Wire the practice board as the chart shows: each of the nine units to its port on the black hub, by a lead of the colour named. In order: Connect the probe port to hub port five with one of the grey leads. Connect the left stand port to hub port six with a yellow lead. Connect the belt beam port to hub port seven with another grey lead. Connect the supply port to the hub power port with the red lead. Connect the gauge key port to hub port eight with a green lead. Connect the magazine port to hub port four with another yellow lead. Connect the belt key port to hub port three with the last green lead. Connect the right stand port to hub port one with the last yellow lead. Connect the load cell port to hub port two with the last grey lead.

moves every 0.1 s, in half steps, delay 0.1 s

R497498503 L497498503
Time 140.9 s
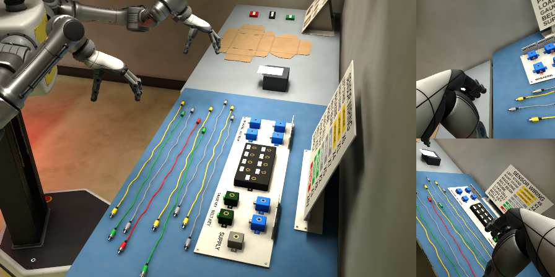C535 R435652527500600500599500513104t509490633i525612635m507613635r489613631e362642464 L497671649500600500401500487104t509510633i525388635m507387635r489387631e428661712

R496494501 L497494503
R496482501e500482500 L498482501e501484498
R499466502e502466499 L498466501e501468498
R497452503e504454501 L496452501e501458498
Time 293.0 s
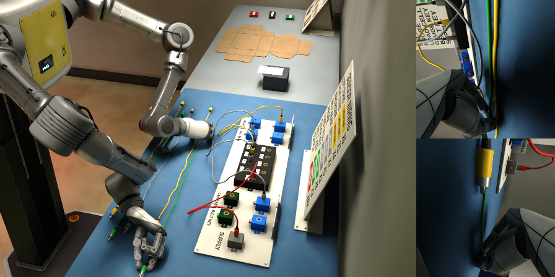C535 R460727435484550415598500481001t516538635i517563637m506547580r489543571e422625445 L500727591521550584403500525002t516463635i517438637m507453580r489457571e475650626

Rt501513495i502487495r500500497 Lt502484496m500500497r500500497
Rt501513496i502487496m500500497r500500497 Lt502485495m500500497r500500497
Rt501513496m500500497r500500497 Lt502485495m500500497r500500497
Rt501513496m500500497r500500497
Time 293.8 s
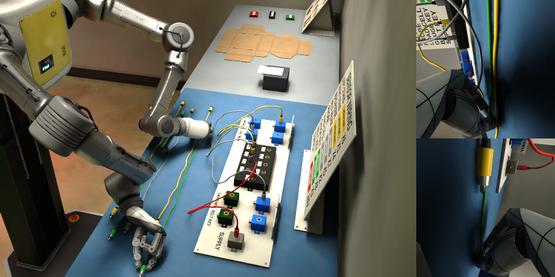C535 R459727435484550415598500481000t516538635i517562636m507548573r489544564e421624445 L500727591521550584403500525000t516462635i517439636m507453572r489456564e475649626

R498450509518500497500t501507498i501494498m500500497r500501498 L497450497481498505500t501490498i501510497m500499497r500499498
R500440515528500495500i501493498m500500499r500501500 L495440491473500507500t501491497m500499499r500499500e515454541
R503440518531500494500t501509497i501491497 L494442487469500508500t501489497i502511497m500500501e512458542
R501460512520500497500t501510497i501490497 L495462491480500503500t501488496i502513496m500500501e505476528
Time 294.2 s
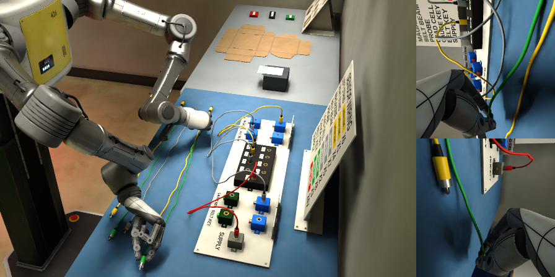C535 R460718437485561422598500481001t516538635i517563636m507548570r489545561e416613439 L499718589519561577403500524002t516463635i517439637m507452569r489455561e477642633

R499484504508500498500t501511496i502489496m500500499r500501499 Lt501487496i502514495m500500499e502492506
R501498502t501510497i502490497 Lt501488497i502512496r500499499
Rt501507498i501493498 Lt501491498i501509497m499500500
Rt501507498m500500501r500499501 Lt501491498m500500502r500500501
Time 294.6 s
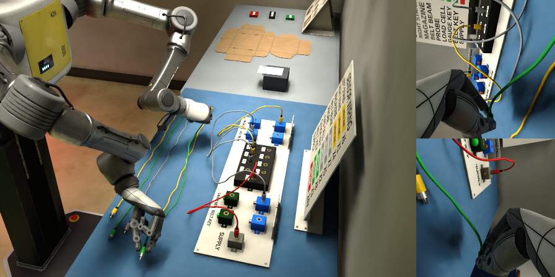C535 R460713439487569428598500481001t517538634i517562636m507548569r489546561e412608436 L499713587518568571403500524001t516463635i517439637m507452569r489454562e478639636

Rt501507498m500500502r500499502 Lr500501502
Rt501507498 Lm500500502
L497500505
hold
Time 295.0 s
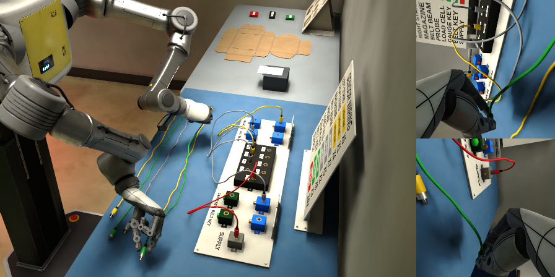C535 R460713439487569428598500481001t516538634i517563636m507548571r489545563e412608436 L499714587518568571403500524002t516463635i517439637m507452571r489454563e478639636

hold
hold
R504474507504502499500 L501474496495500504500
R509446512507502496500 L506446490491502505500
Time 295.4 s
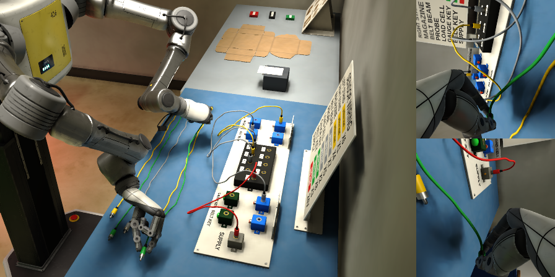C535 R460713439486569429598500481001t516538634i517563636m507548571r489545563e412608436 L499713587518568571403500524002t516463635i517439637m507452571r489454563e478639637

R515422517515504494500t501508498i501492498m500500501r500500501 L512422482485504506500e511446524
R521412523520506490500t501507498i501493498 L515412477478504510500t502490497m500501501r500501501e510436528
R528414528525508487500t501508498 L517416472473506514500t502488497i502511497m500501500
R533426530530508488500t501509498i502491497 L523426469470508512500t502487496i502512496m500500499r500500499
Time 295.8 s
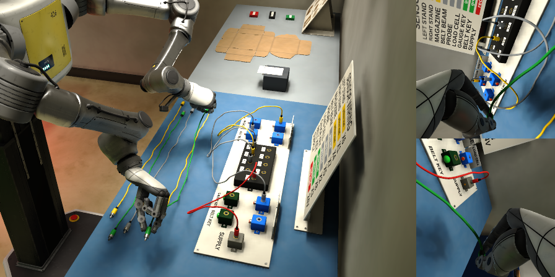C535 R465697443489578438597496478001t517538634i517563636m507548572r489545564e406597433 L502697582515578560404497527001t516463635i517439637m507452572r489455563e480629642

R538440531532508487500t501510497i502490496m500500499r500500499 L526440466468508513500i502514495m500499497r500499498
R538454533531508485500t501511497i502489496m500500497r500501498 L526454466469506515500t502486496i503515495
R541464536531508485500t501513496i501488496r500501497 L529464461469506515500t502485495i503516494m500499498r500499498
R544470540531508485500t502514496i502487496 L530470459466508513500t502484495i503515495m500500498
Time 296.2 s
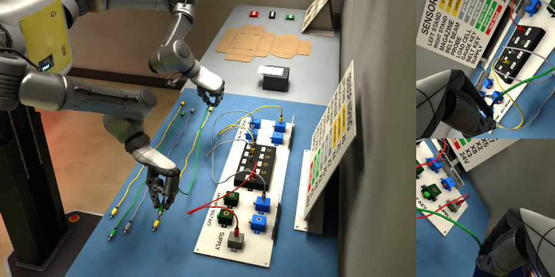C535 R473686451494591458595492470001t517539635i518563636m507548570r489546563e400589431 L507686573509591541406494534001t516463635i518439637m507452569r489454562e480621649

R546476541531508485500t501514496m500501498 L532476456466508513500t502484495e496492518
R548480545531508485500t501513496r500500499 L532482456466508513500t502485495
R548486547531506485500t501513496 L532486452466508513500
R551490548531506485500 L534490451466506513500
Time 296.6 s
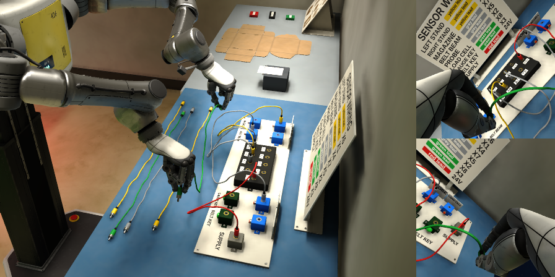C535 R484681461502598481592490463001t517539635i518563636m507549568r489546561e400590431 L514681562500598517409493541001t516462635i518439637m507452568r489454561e479619653

R551492550531508483500 L536494449466506513500
R553496550531508483500e528520511 L537498446466508513500
R553500550531508485500 L537502446466508513500
R551504550531508485500 L536506449466506513500
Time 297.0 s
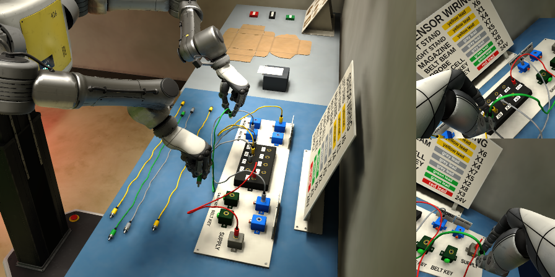C535 R497680473513599503589490455001t517539635i518563636m507549568r489546560e405593433 L522680549489599494412494548001t516462635i518439637m507452568r489454561e479623651

R551508550531508483500 L534510449466506513500
R551512550531508483500 L536514449466508513500
R548518547531508483500 L534522449466508513500
R545528544531506485500 L532530452468506513500
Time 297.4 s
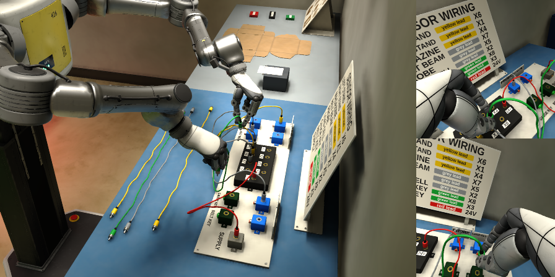C535 R509682484524594525585492447001t517539635i518563636m507549568r489546560e411600436 L530682536477593472416496554001t516462635i518439637m507452568r489454561e479629646

R540546541529506486500 L528546459470504512500
R534562534524506487500 L522562465474504509500e495548450
R520570521514504492500 L513570478485502504500
R508568512 L504572491
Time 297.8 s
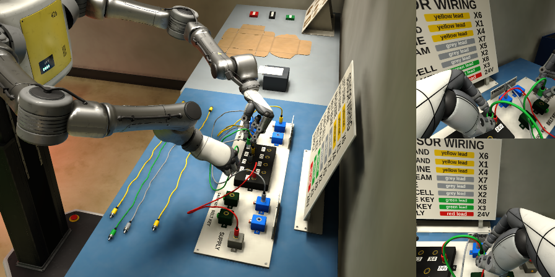C535 R519693493533585541582496443001t517539635i518563636m507549568r489546560e416614439 L535692527468583455419500558001t516462635i518439637m507452568r489454561e479638637

R500556506 L498560499
R497540503 L496542501
R496520501t502511496i501488496 L496520501t504487496i501514495
Rt501507498i500492498 Lt503491498i500511497
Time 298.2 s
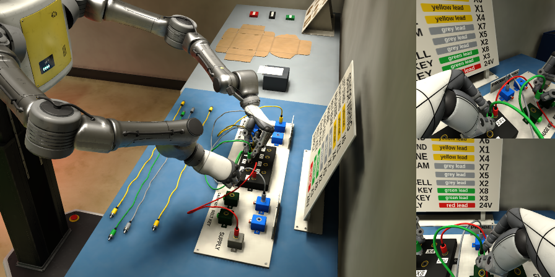C535 R519704493534584542582496442001t517539635i518563636m507549568r489546560e418623441 L536704526468583454419501558001t516462635i518439637m507452568r489454561e477645633

Rt501506498i500493498m500499502r500500502 Lt503492498i500509497m500500502r500500501
Ri501493498m500499503r500499503 Lt503492498m500501503r500501502
Rm500499503 Lt503491498m500501503r500501503
Rm500499502r500499502 Lt503491498m500500502
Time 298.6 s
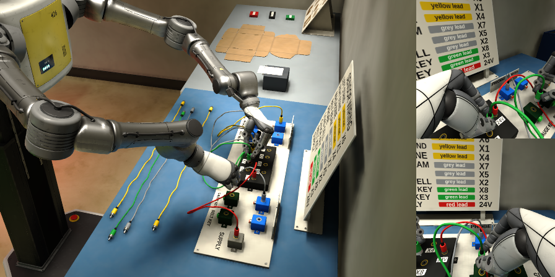C535 R519704494534584542582495442001t517538635i517563636m507548570r489546562e418624441 L536704526468583454418501558001t516463635i517439637m507452570r489454562e476645632

Lt503491498
L496496501t503491497m500500501
Lt503491497
Lt503491497
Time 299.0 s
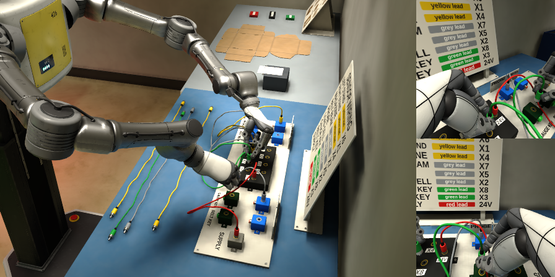C535 R519704494534584542582495442001t516538635i517563636m507547571r489545564e418624441 L536704526468583454418501558001t516463635i517438637m507452571r489455564e476645632

Lt503491498
Lt503491498
R498502501 L497500503t503491498
R496510501 L496508501501500498500t503491498
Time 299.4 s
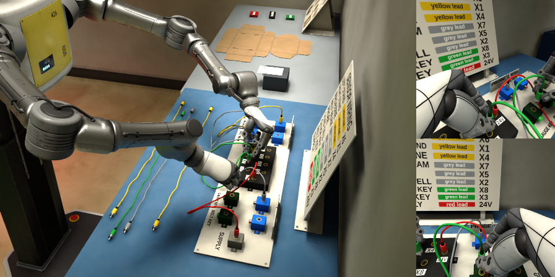C535 R519704493534584542582495442001t516538635i517563636m507547571r489545564e418624441 L536704526468583454418501558001t516463635i517439637m507452572r489455564e477645632

R496516501498500501500 L496516501t503491498
R498518501 L494518502501500498500t503491498
R498516501 L497518503501500498500t503491498
R496514501 L497516503t503491498
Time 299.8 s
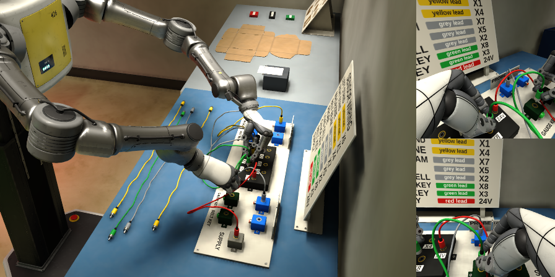C535 R519708493534585541582495442001t516538635i517563636m507547571r489545564e418626442 L535708526470584455419501558001t516463635i517439637m507452572r489455564e476647632

R496512501e508504508 L496512501
R499512502 L496510501
R499508502 L496508501
R497508503 L496508501
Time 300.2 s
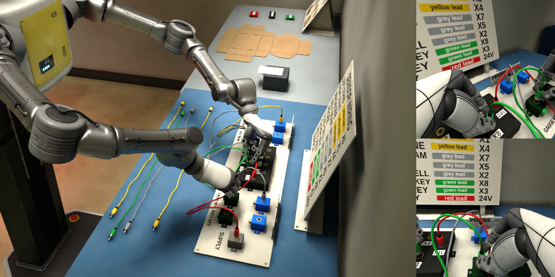C535 R519711493534585541582495442000t517538635i517563636m507547571r489545564e419628443 L536711526470584456419501558001t516463635i517439637m507452572r489455564e475649631

R496506501 L497506503
Rt501507498i502492497m500500501 Lt501490497i502511497
Rt501508498i502490497m500501500 Lt501488497i502512497m500500499r500500499
Rt501510498i502489497m500501499r500500499 Lt501487496i502513496m500499498r500500498
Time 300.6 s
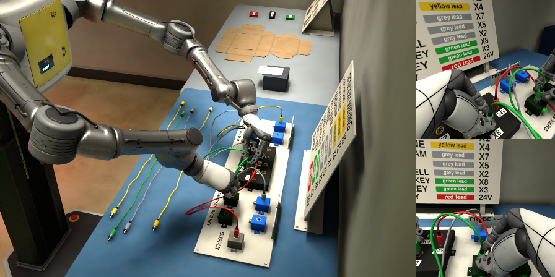C535 R519712493534585541582495442000t517539634i517563636m507547572r489545564e419628443 L535712526470584455419502558001t516463635i517439637m507452572r489455564e475649630

Rt501511497i501488496m500501498r500501498 Lt501486496i502515495m500499497r500499498
Rt501512497i501487496m500500497 Lt502484495i503516494r500499498
Rt501514496i502486495m500500498r500501498 Lt502484495i503516494m500500498
Rt501514495m500500498 Lt502484495
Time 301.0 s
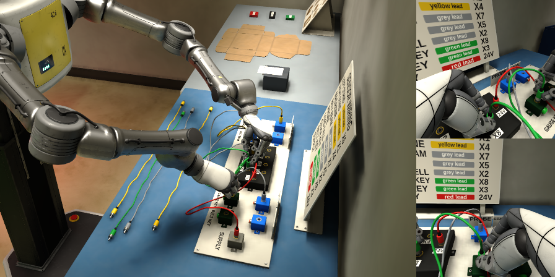C535 R519712493534585541582495442000t517539635i517562636m507548569r489546562e419628443 L536712526470584455419502558001t516463635i518439637m507451569r489454561e475649630

R499502502498502501500t502521493i504479492m500501500 L496502501t503477492i504523491
R499502502496502499500t503529487i505471486 Lt504468487i505532485
R499504502496500499500t503530487i505470486 L497506503t504468487
R499510502t503530487m500500499 L497510503t504467486
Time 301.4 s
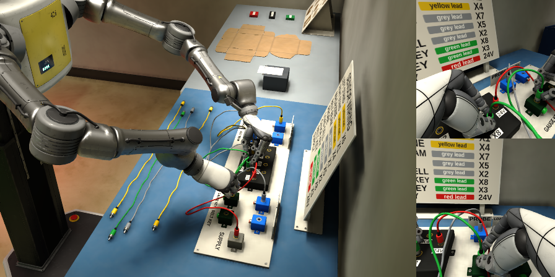C535 R519712493535585539581494442000t517540634i519562636m507549569r489546561e419629443 L536712526470584455419502558000t516462635i517440637m507452568r489454561e475649630

R499514502t503529488r500500499 L497516503t504468486
R498518501t503529488 L496520501t504468486r500500499
R500520500t503529488 L496520501t504468486i505532484
R500520500t503529487 L498522501t504468486
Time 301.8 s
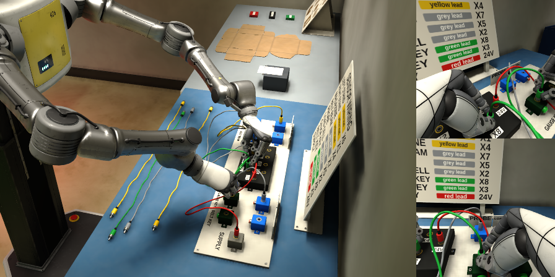C535 R519713494535585539581493442000t517540634i518562636m507549568r489546560e419630444 L535713526470584455418502558000t517461635i518439637m507452568r489454560e475650630

R500520500t503529487 L498522501t504469486
R501516502t503529487 Lt504468486
R501512502t503529488 L496512501t504468486
R501508502t503529488 L496508501t504468487e501496496
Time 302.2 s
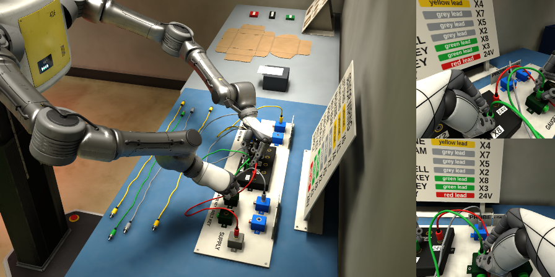C535 R519714493535585539581493442000t517540634i518562636m507549568r489546560e419631444 L536714526470584455418502558000t517461635i518440637m507452568r489454560e474651629

R501506502t503529488 L496506501t504468487
Rt503529487 Lt504468486
Rt503529487 Lt504468486
Rt503529487 Lt504468486
Rt503529487 Lt504468486
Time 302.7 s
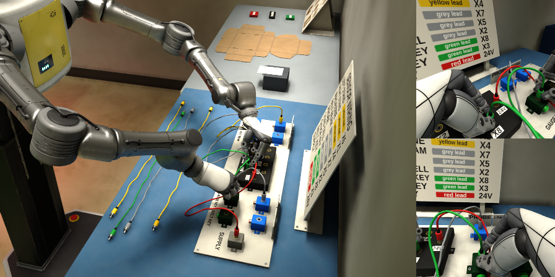C535 R519714493535585539581493442000t517540634i518562636m507549568r489546560e419630444 L536714526470584455418502558000t516462635i518440637m507452568r489454560e475650629

R499504502t503526489i505473488m500500501r500500501 L496504501t503471488i504529486m500500501r500500501
R499500502t501513495i502486494m500499505r500499505 L496500501t502485494i502514493m500502503r500502505
R498498501t499497499i500502498m500498509r500499506 L496498501t500501498i499497498m500500508r500503507
Rt499492500i499508500m500499510r500497508 Lt499507499i498491499m500501511r500501506
R496492499t499492500i499509500r500498507 L496490499t499507500i498490500r500501506
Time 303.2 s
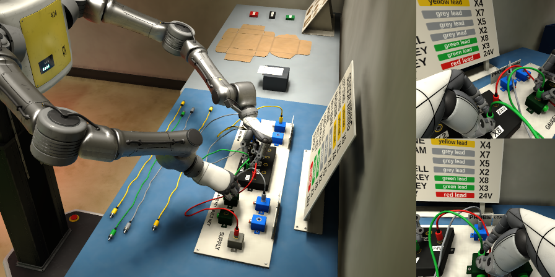C535 R519714493534585539581494442001t516538634i517563635m507547574r489545565e419630444 L536714526470584456419501558002t516463634i518438635m507453573r489456566e475650630

R493482498t499493500m499499503 L493480496t499506500m500501504r500500505
R488470493t500497500i500502500m499500502 L487464491t499502500i499497500m500500501
R484458486t500500501 L487448489
R481444482t500501500i500499500 L492432494i500501500
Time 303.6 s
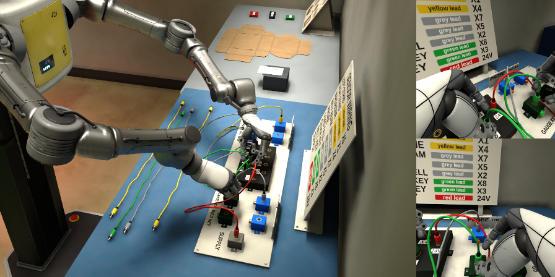C535 R517710492535585539581494442012t515530634i517570635m506547580r489543571e417628442 L534709524470584456418501558012t515469634i516430635m507453580r489456571e476648631

R480434481 L499420504t500499500
R483432484 L511420524e514456519
R486436487 L524426543e511452526
R489444491 L532442558e511458524
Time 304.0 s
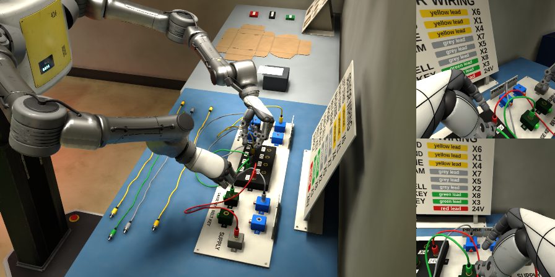C535 R514696487535585539581493442011t515531634i517570635m506547580r489543571e413618436 L536692527471585456418502558011t515469634i516430636m507453580r489456571e478640635

R490456494 L535460561
R493468498 L531478554
R496478499 L524488541
R498486499 L516494527
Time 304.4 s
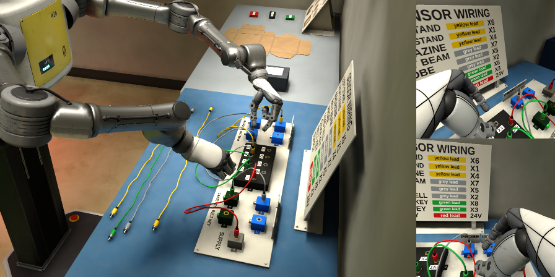C535 R512687486535585539581493442011t515531634i517570635m506547580r489543571e410611434 L544685538470584455418502558011t515469634i516430636m507453580r489456571e479634642

L505496511
R496498501
hold
hold
hold
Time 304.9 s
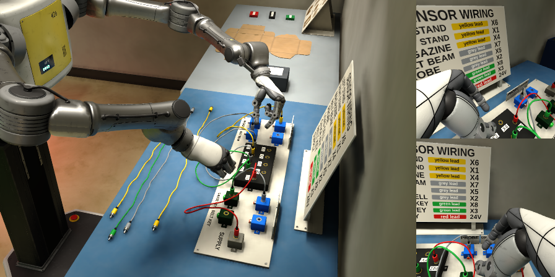C535 R512686486535585539581494442011t515531634i517570635m506547580r489543571e409610434 L545685540470584456419502558011t515469634i516430636m507453580r489456571e479633643

R499498502495498504500 L497498503505498496500
R497498503488496508500 L495498504513496494500
R495496504482496509500 L492496508518494491500
R491496505478496510500 L486496516522494490500
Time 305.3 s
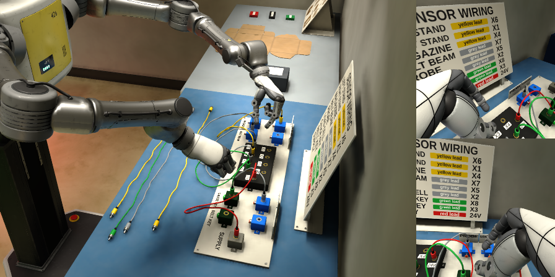C535 R512686486531589534583493444011t515531634i517570635m506547580r489543571e410609435 L545685541473588461417500556011t515469634i516430636m507453580r489456571e479632643

R484496502475494513500e529472523 L479498531528494488500
R478496502471492514500 L473500545531494485500
R471498502469492515500 L468500558531492485500
R466500499469494517500 L464502566529492486500
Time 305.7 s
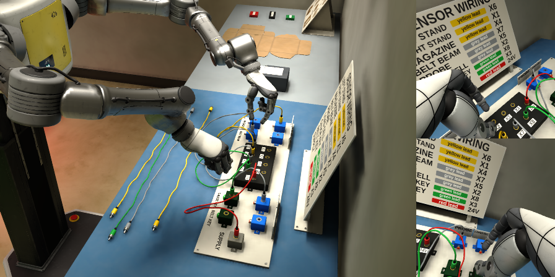C535 R508686485521596517586490450011t515531634i517570635m506547580r489543571e414602438 L541685549484597479414497552011t515468634i516430636m507453580r489456571e479627648

R462500498469494517500 L462504575530492488500
R460502496469492517500 L458506582532492487500e490480540
R457504495469492517500 L457506584532494487500e489474542
R455506494469494517500 L455508587532494489500
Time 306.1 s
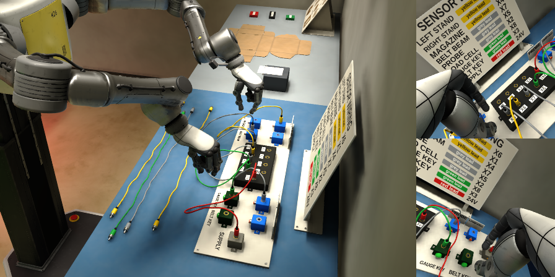C535 R500687483509600495590490457011t515531634i517570635m506547580r489543571e417597441 L534686567496600500411496545011t515468634i516430636m507453580r489456571e477623658

R453508496471494516500 L456512589532492489500
R455508496471494516500 L456512591532492489500
R453512494471494516500 L454514589530492490500
R453514496473494514500 L456516589530492490500
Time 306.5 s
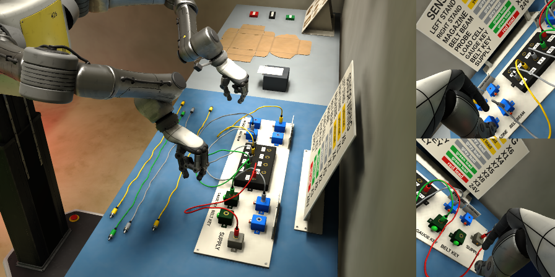C535 R489689481498597474593492463011t515531634i517570635m506547580r489543571e420595445 L525688587505597523408496539011t515468634i516430636m507453580r489456571e473620669

R453518494471494514500 L456520589532492489500
R453522494471492516500 L457526586532492489500e486502525
R453530494471492516500 L459534586532492487500
R454538492471494516500 L459542584532492489500
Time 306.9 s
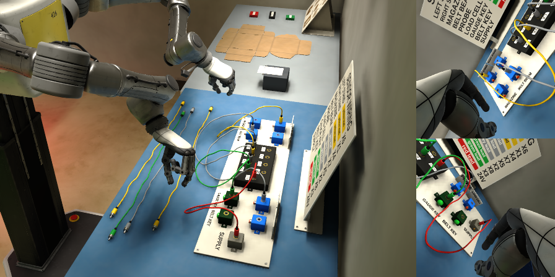C535 R479693479490588454595495470011t515531634i517570635m506547580r489543571e425594449 L517693607513589543405498532011t515468634i516430636m507453580r489456571e469620676

R454550492473494514500 L461554579530492490500
R455558494476494513500 L464560572528494490500
R459560495482496509500 L469562560521496492500e491534505
R467556494489498505500 L476558548514496496500
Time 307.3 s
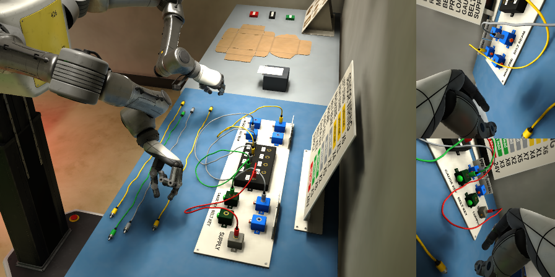C535 R470704476484577438597499475011t515531634i517570635m506547580r489543571e432601455 L509704624517577561404500527011t515468634i516430636m507453580r489456571e465627680

R474546495495500504500 L480546534
R480534495 L486534525
R489518497 L491518513
hold
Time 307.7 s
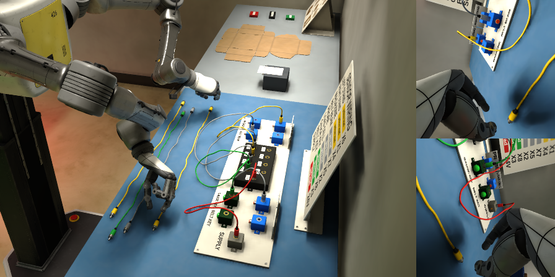C535 R465713475483574435597500475011t515531634i517570635m506547580r489543571e434609458 L506713631517575564403500526011t515468634i516430636m507453580r489456571e463632683

hold
R498498499
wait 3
R498500499 L499496498
hold
L499498498
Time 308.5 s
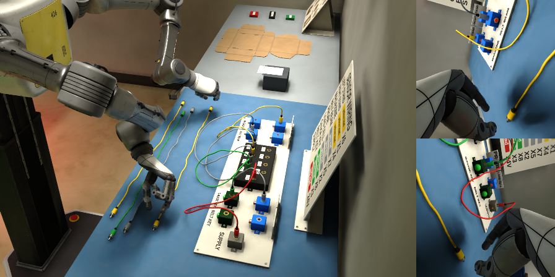C535 R465714475483574435597500475011t515531634i517570635m506547580r489543571e434610458 L506714631517575564403499526011t515468634i516430636m507453580r489456571e463632683

R498498499
hold
R498506501494500500500t500502500i500498500 L496506499508500498500t500498501i500502500
R498522501482500503500t500506499i500493499m500500499 L495522495517500495500t500495499i501507498r500500499
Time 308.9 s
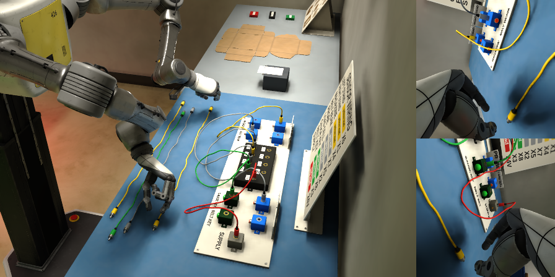C535 R465714475483574435597500475011t515531634i517570635m506547580r489543571e434610458 L506714631517574565403500526011t515468634i516430636m507453580r489456571e463632683

R501534502473500507500t500500501i500499500m501500500 L496534493527500493500t500500501i500502500r500501500
R501538504467500509500t500502499i500497499 L498538494532500489500t500499500
R499536504469500506500t500499501i500502501m500500501 L498536494530502490500r500500501e519546439
R497534503476500504500 L495534495525502493500
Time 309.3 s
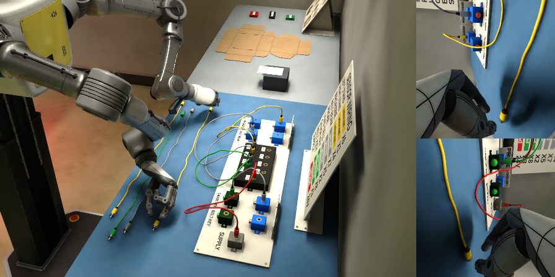C535 R465721475479558421597500475006t516534634i517566635m507547580r489543571e440619468 L506721631521558578403500526008t516467635i517433636m507453580r489457571e466641674

R496530501485500504500 L495528497515500496500
R496524499 L496524499
R496516499 L498516499
R498510501 L498508499
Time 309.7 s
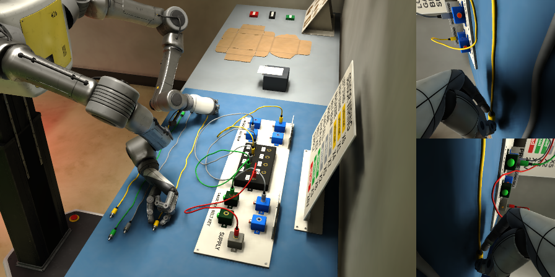C535 R465727475478550416597500474007t516534635i517568636m507547580r489543571e443628476 L506727631523550584403500526007t516466634i517433636m507453580r489456572e467648666

R498506501 L498504499
hold
Ri500500499
Lt500501500
Rt500499499
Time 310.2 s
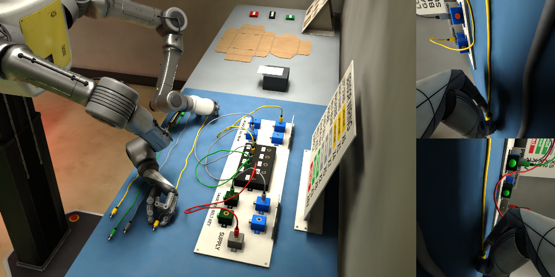C535 R465727475478550416597500475007t516534635i516568636m507547581r489543571e443629476 L506727631523550583404500526007t516466634i516432636m507453580r489456572e467649666

Rt501505499i501496500 L498500501500500500500t501496500i501504500
R498500499t501506500 Lt501495500i501506500
Rt501505500
Rt501505500i501494500 Lt501494500i501508500
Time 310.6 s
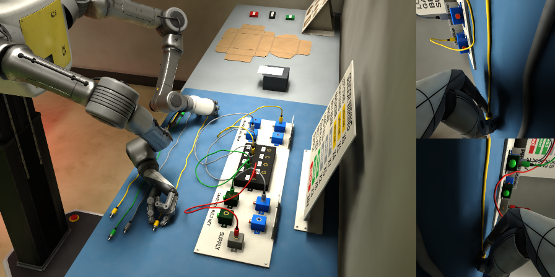C535 R465727475478550416597500475004t516536635i517567636m507547581r489543571e443629476 L506727630523550583404500526005t516465635i517434636m507453580r489456572e467649666

Rt501506500 Lt501494499i501508499
Ri501493500 Lt501493499i501509499
Rt501502499i501493499 Lt501495499i501507498
Rt501506498i501492498m500500499 Lt501490497i502511496m500500498r500500498
